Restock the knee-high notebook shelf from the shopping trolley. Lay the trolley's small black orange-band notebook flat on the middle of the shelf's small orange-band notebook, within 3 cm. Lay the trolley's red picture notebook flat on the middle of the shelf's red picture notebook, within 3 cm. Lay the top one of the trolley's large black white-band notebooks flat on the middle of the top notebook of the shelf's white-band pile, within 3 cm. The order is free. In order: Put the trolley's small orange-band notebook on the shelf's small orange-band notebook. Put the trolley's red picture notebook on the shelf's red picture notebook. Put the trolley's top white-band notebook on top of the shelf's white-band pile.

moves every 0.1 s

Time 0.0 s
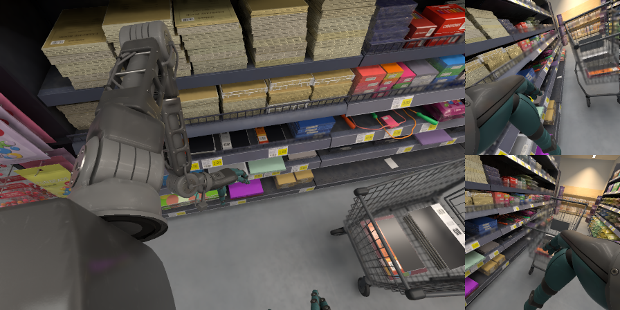C557 R536652245504587549594480529096t515488623i521606624m504606625r487607622e460644144 L503677327534594495425523438096t515512623i521394624m504394625r487393622e452567368 E579556

hold
R500503500 L500503500
R500510500e500509500 L500510500e499510500
R500519500e500518500 L500518500e500518500
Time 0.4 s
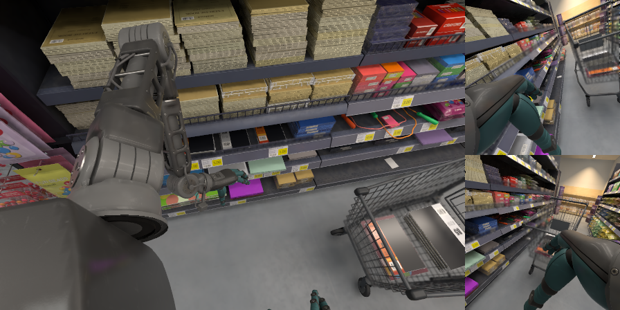C557 R536652245504587549594480529096t515488623i521606624m504606625r487607622e460643143 L503677327534594495425523438096t515512623i521394624m504394625r487393622e451567368 E579556

R500524500e500523500 L500524500e499524500
R500523500e499521499 L500524500e498525500
R500521500e500521500 L500521500e500521500
R500514499e501519501 L500513500e505513500
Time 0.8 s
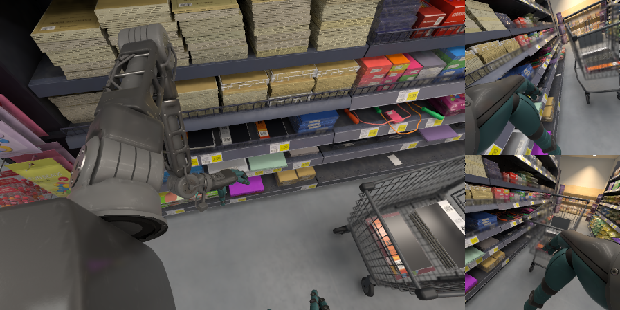C557 R536653245504587549594480529096t515488623i521606624m504606625r487607622e460643143 L503678327534594495425523438096t515512623i521394624m504394625r487393622e451568368 E579556

R500505500
hold
L500500500
hold
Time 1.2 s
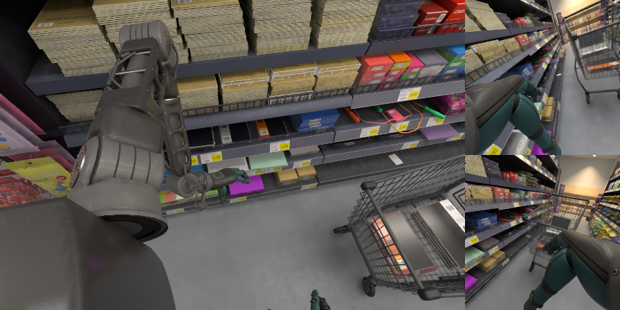C557 R536652245504587549594480529096t515488623i521606624m504606625r487607622e460644144 L503677327534594495425523438096t515512623i521394624m504394625r487393622e452567368 E579556

hold
hold
R503499501500499498500
R506496501500498494500
R510492501499497489500e512502493
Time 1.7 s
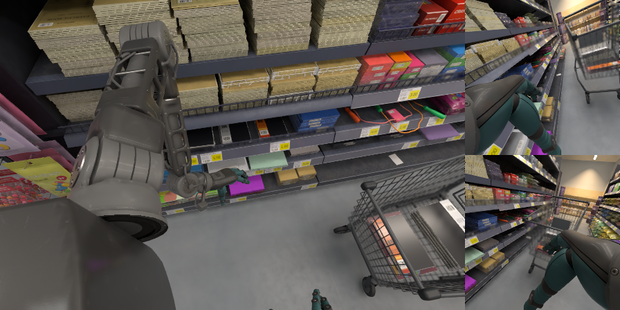C557 R537651245506587549593477530096t515488623i521606624m504606625r487607622e461645143 L503677327534594495425523438096t515512623i521394624m504394625r487393622e452567368 E579556

R514488502498496485500e518502490
R518484504498494481500e524501487
R520480505498492476500e528499484
R521477506497490471500e533498481
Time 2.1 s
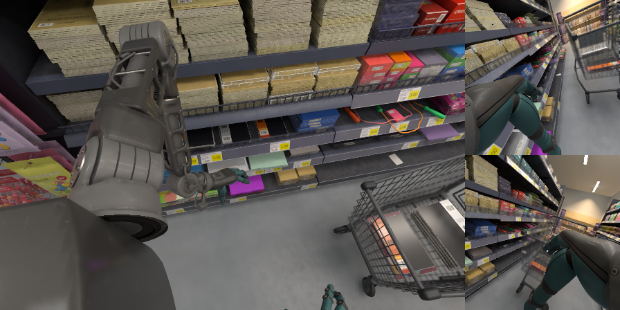C557 R544645246526584547580454538096t515488623i521606624m504606625r487607622e471645138 L503677327534594495425523438096t515512623i521394624m504394625r487393622e452567368 E579556

R519473506496488467500e537496479
R518469507495486464500e540492477
R514468507494484461500e543488475
R510468507493482459500e545483473
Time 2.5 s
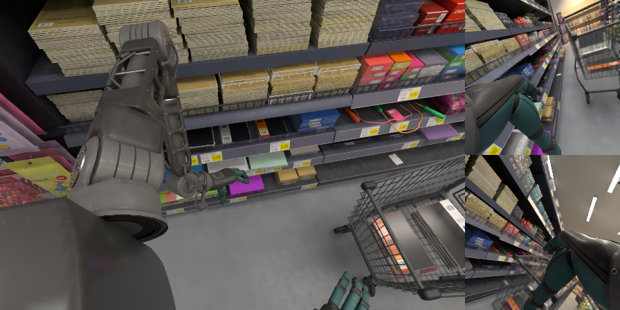C557 R553631249556567550540426555096t515488623i521606624m504606625r487607622e487642129 L503677327534594495425523438096t515512623i521394624m504394625r487393622e452567368 E579556

R504471505491480457500e546478472
R500475503489478455500e546471471
R496482500487477454500e544466471
R493490496484476454500e540461472
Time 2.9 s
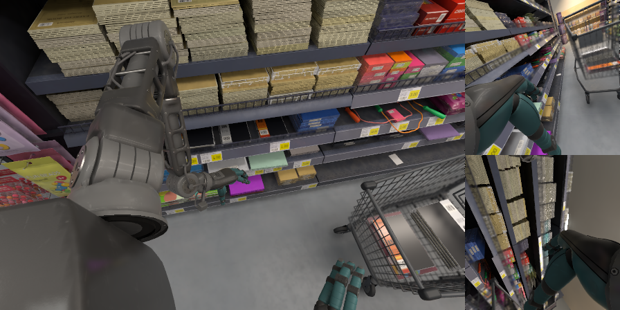C557 R553620251571533562472432568096t515488623i521606624m504606625r487607622e506631117 L503676327534594495425523438096t515512623i521394624m504394625r487393622e452567368 E579556

R493500490481475455500
R495509481478475456500
R499517472475476458500
R506523462473477461500
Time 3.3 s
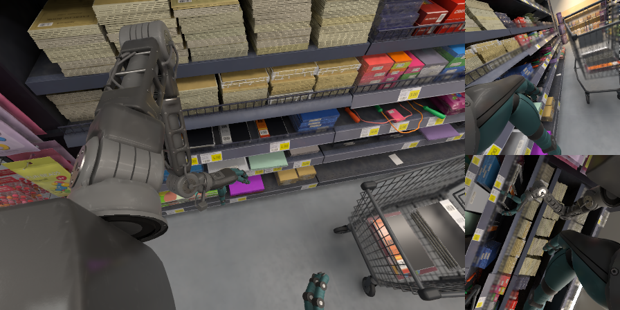C557 R551622245560512579422489561096t515488623i521606624m504606625r487607622e518611105 L503677327534594495425523438096t515512623i521394624m504394625r487393622e452567368 E579556

R513527452470478464500
R520527442468479468500
R526525433467482471500e495451478
R530520426467485475500e489454480
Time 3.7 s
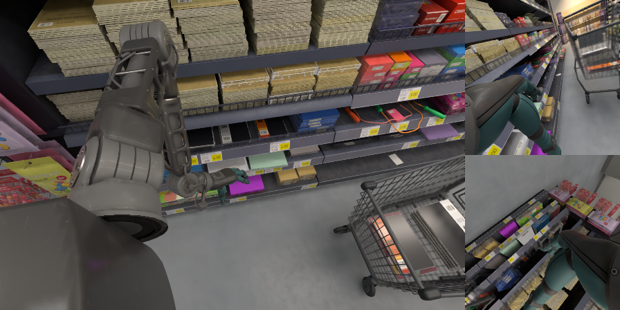C557 R557633222543524587418550527096t515488623i521606624m504606625r487607622e519591095 L503677327534594494425523438096t515512623i521394624m504394625r487393622e452567368 E579556

R531514420467488479500e484459483
R530508417467491483500e481464485
R527501417468494486500
R524495419471497489500
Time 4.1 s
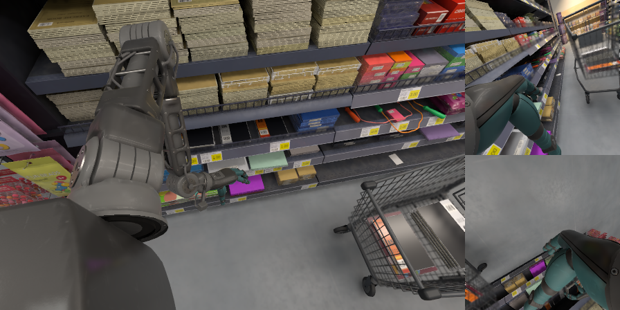C557 R570638187541551575433573487096t515488623i521606624m504606625r487607622e511575089 L503676327534594494425523438096t515512623i521394624m504394625r487393622e452567368 E579556

R519491423474499491500
R514488429476500494500
R509487437479501496500
R505488447483502497500e482491495
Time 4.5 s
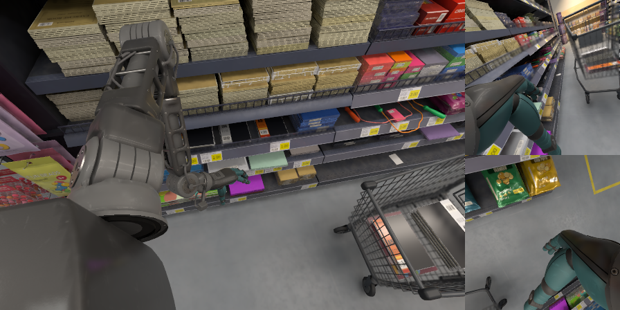C557 R576634156547569555441570461096t515488623i521606624m504606625r487607622e501567085 L503676327534594494425523438096t515512623i521394624m504394625r487393622e452567368 E579556

R502489457486503498500e484495496
R501490467490503499500e488498497
R500493477493502500500e492499498
R500497488496501500500
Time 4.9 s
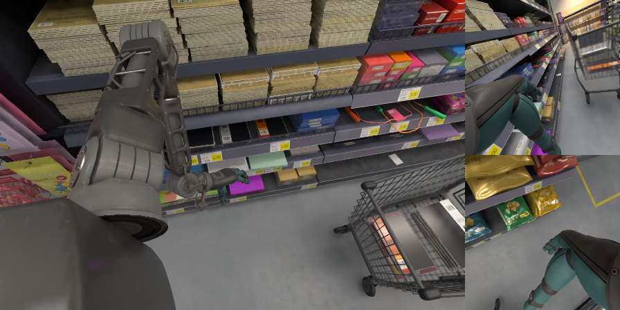C557 R577630141550576542440565453096t515488623i521606624m504606625r487607622e495566084 L503677327534594495425523438096t515512623i521394624m504394625r487393622e452567368 E579556

hold
R500500499
R500500500
hold
L502500499
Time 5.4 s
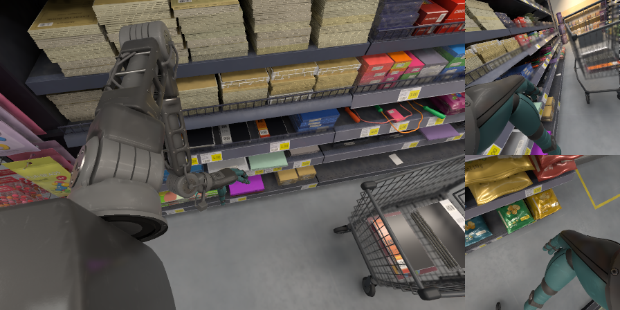C557 R577630139550577540440564452096t515488623i521606624m504606625r487607622e495566084 L503677327534594495425523438096t515512623i521394624m504394625r487393622e452567368 E579556

L512501495499499500500
L524502489498498500500
L536503483498498500500
L544503478498498500500
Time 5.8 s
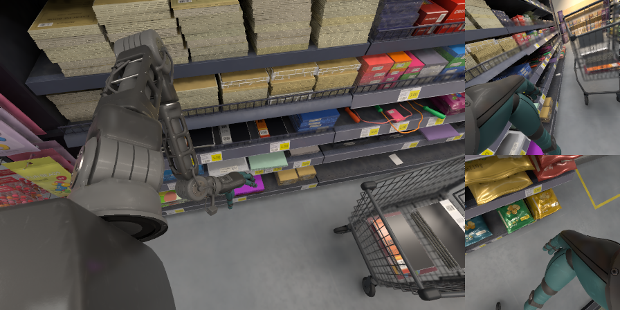C557 R577630140550577540440564452096t515488623i521606624m504606625r487607622e495566084 L511677323534594493426522436096t515512623i521394624m504394625r487393622e446575367 E579556

L546500474498500500500
L543495471498504499500
L539489467499509497500
L536484465501513495500
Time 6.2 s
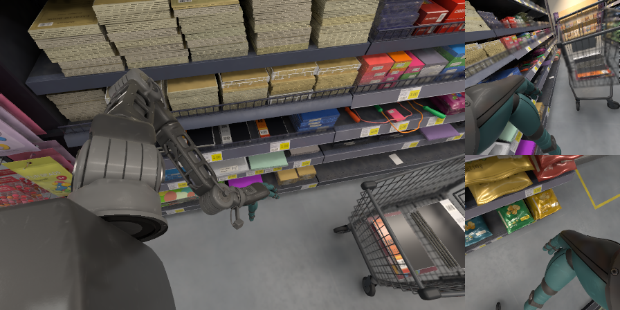C557 R577630140550577540440564452096t515488623i521606624m504606625r487607622e495566084 L529675311535593490423522440096t515512623i521394624m504394625r487393622e436596360 E579556

L532481462501516494500
L529480461501517494500
L528479461501518494500
L528478461502518494500
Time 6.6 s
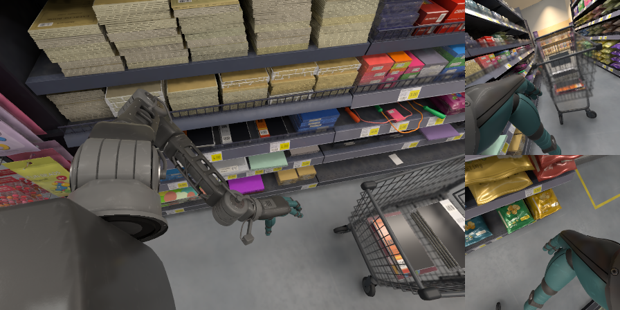C557 R577630140550577540440564452096t515488623i521606624m504606625r487607622e495566084 L542667295539591483413530460096t515512623i521394624m504394625r487393622e439608355 E579556

L527478460502518494500e520520493
L525478458503517495500e525521492
L523477458504517495500e528520491
L520475457506517496500
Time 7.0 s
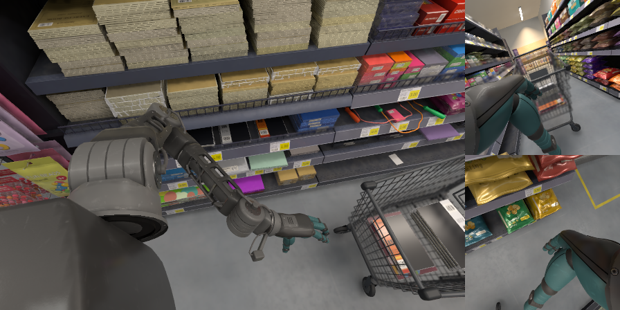C557 R577630140550577540440564452096t515488623i521606624m504606625r487607622e495566084 L553658278541589478409538484096t515512623i521394624m504394625r487393622e448617352 E579556

L516475456507517496500
L513475455508516497500
L511475455510516497500
L509475456511515498500e543514483
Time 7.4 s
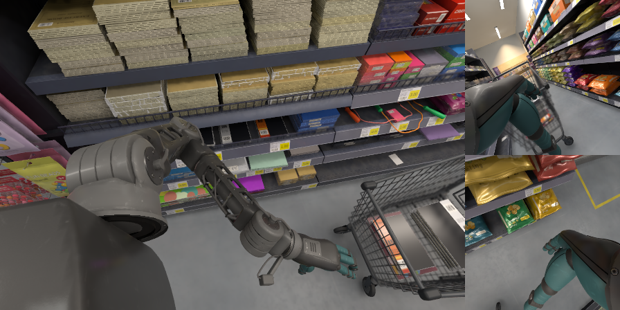C557 R577630140550577540440564452096t515488623i521606624m504606625r487607622e495566084 L558647259540589479410543510096t515512623i521394624m504394625r487393622e463625345 E579556

L507478461510513498500e541509483
L505482468508511498500e535507484
L503487476506508499500e526505487
L502491483504506500500
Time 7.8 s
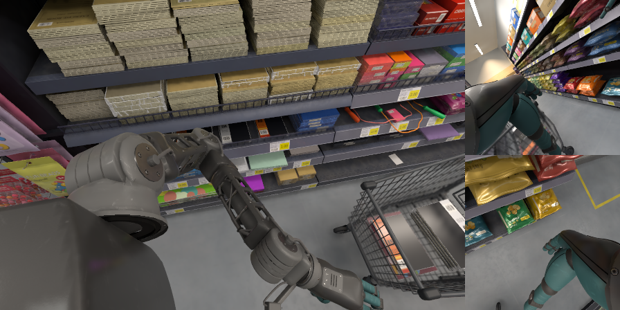C557 R577630140550577540440564452096t515488623i521606624m504606625r487607622e495566084 L560639246540590485415543530096t515512623i521394624m504394625r487393622e478628339 E579556

L501494491
hold
hold
hold
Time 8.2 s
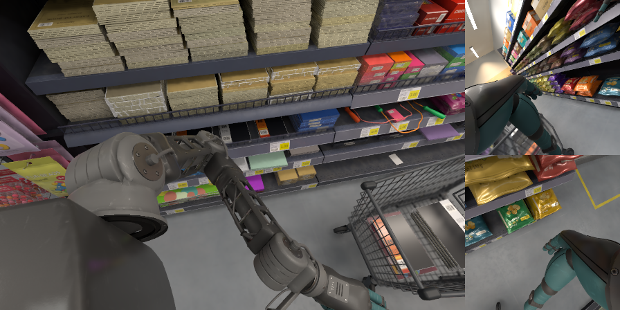C557 R577630140550577540440564452096t515488623i521606624m504606625r487607622e495566084 L561638243539591485415542533096t515512623i521394624m504394625r487393622e480629337 E579556

hold
E498500
E485501
E462501
